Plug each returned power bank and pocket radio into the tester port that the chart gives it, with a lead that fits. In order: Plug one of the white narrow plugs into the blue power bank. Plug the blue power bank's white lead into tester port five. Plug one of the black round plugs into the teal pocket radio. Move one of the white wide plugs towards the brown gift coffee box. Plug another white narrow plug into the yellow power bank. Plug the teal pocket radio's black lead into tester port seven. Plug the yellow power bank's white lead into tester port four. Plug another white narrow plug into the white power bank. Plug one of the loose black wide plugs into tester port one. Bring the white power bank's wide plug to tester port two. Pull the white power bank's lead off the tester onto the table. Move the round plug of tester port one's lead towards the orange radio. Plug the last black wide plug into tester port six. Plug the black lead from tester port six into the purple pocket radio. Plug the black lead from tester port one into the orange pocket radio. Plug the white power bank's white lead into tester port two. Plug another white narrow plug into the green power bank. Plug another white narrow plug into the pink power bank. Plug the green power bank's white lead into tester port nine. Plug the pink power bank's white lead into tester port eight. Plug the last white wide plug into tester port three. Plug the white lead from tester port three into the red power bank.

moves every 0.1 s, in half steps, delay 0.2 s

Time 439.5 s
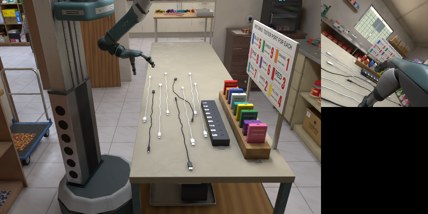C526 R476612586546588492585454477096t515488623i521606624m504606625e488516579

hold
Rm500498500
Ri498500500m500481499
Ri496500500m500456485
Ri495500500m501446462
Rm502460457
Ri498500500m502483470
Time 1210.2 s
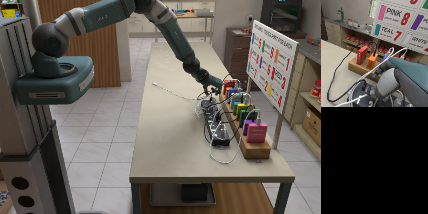C526 R561632553503590543600499495016t515525624i515569625m507544574e482517504

R425456449
R414456445498500500500
R414456445496498501500
R419446448492494500500
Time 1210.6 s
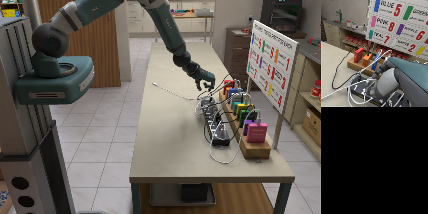C526 R547621542503590543600499493016t515525624i515569625m507543574e475500499

R428438450485488500500
R433440445477478498500
R435452436468472496500
R431478429468472498500
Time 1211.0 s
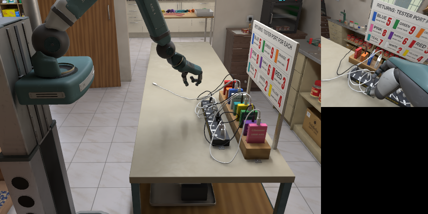C526 R531609530502594533600497502016t515525624i515569625m507543574e463484491

R428504427471474499500
R432518426471476499500
R437524429475480498500
R446522439479484499500
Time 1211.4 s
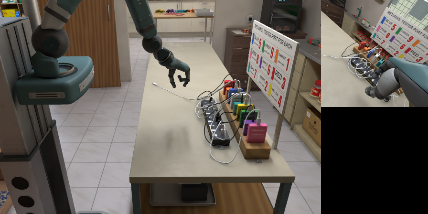C526 R516608514500599511597497522016t515525624i515569625m507543574e455477485

R458516455484488500500
R477508475
R494504491496498501500
hold
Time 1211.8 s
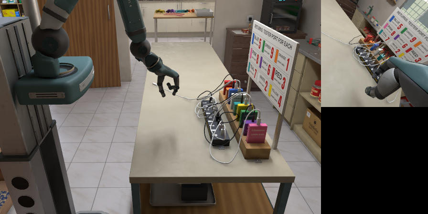C526 R507612504501600501595499531016t515525624i515569625m507543574e455475482

hold
hold
B500500497
B499500491
B497500483
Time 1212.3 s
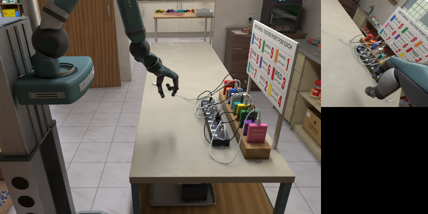C526 R507612503500600500595500532016t515525624i515569625m507543574e455475482

B496500476
R500498498 B495500469
B494500463
B493500457
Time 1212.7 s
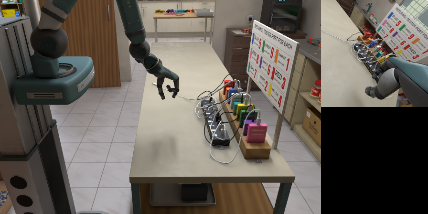C526 R508612497500600500597500526016t515525624i515569625m507543574e454475478

B492500451
R500500498 B492500445
B491501440
B490501435
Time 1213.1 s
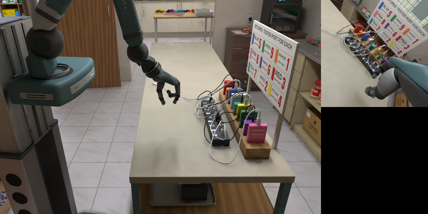C526 R508612482500600500599500513016t515525624i515569625m507543574e451475470

B489501431
B488501428
B488501424
B488501421
